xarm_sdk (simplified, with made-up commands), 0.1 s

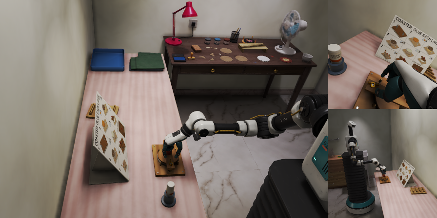R 452 -396 108, 4 18 -98, 100 -2 4, 22, tips 15 21 124, 15 72 125, 7 44 74, -10 40 66, -21 39 60. Base. Camera 633 494 1079, -11 -79 -61, -99 8 8
arm.set_servo_cartesian([451.8, -396.2, 108.5, 177.9, -10.1, 89.4])
arm.set_gripper_position(191)
arm.move_thumb(14.8, 21.4, 124.5)
arm.move_index(15.0, 72.2, 125.4)
arm.move_middle(6.7, 43.9, 73.9)
arm.move_ring(-9.8, 40.0, 65.8)
arm.move_little(-21.0, 38.7, 59.8)
base.move(0.0, 0.0, 0.0)

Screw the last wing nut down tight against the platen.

arm.set_servo_cartesian([451.3, -388.2, 124.2, 178.9, -4.7, 91.5])
arm.move_thumb(14.9, 20.9, 124.4)
arm.move_index(15.0, 72.6, 125.4)
arm.move_middle(6.6, 43.3, 73.4)
arm.move_ring(-9.9, 40.0, 65.7)
arm.move_little(-20.8, 38.7, 59.9)
base.move(-0.1, 0.0, 0.0)
